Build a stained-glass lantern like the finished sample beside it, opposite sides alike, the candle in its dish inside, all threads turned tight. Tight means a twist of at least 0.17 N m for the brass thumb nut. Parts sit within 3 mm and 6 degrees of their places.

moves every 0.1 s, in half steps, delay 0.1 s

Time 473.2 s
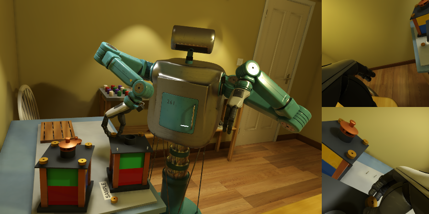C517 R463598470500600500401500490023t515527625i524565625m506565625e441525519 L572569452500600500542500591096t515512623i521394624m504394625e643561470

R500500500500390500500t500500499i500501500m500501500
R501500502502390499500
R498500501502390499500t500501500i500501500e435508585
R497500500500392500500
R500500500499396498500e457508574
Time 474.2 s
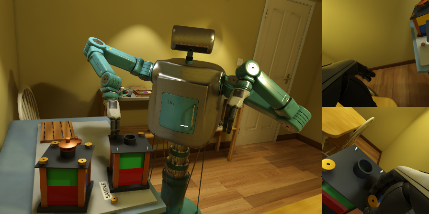C517 R463599470500600501531501405025t515527624i524566625m506567626e419522549 L572569452500600500542500591096t515512623i521394624m504394625e643561470

R499500498498436501500e478578505
R498502501500434500500t501500500e482582500
R500500500500424500500e495580481
R500500500500408500500
R501502502500394500500
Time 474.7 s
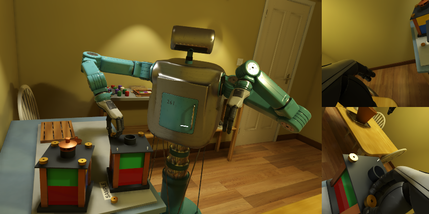C517 R462598470499600500582501443025t515527624i524566625m506567626e415539548 L572569452500600500542500591096t515512623i521394624m504394625e643561470

R502500499499388498500
R502500499500386500500
R502500499500388500500e567504406
R500500500500388503500e574488413
R500500500500388503500
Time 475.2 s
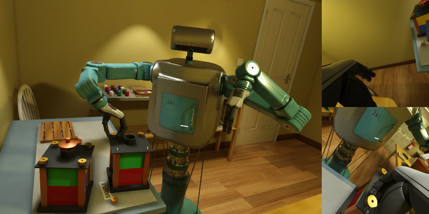C517 R463599470502600500592499540025t515527624i524567625m506567626e427547528 L572569452500600500542500591096t515512623i521394624m504394625e643561470

R500498500500388503500e578488431
R500500500498388504500e569472446
R499498498498388504500
R497498500498388504500e542466476
R499498498500408503500
